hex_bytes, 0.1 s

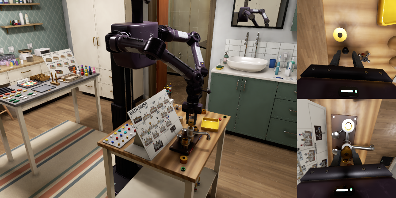R 248 664 1185, 0 100 0, 93 0 -36, 33. L 367 763 1604, 0 100 0, -53 0 -85, 37. Base. Camera 814, 0 40 92, 100 1 0

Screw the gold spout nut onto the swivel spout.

80080181D800800800C17800800800800800800A9A800800800
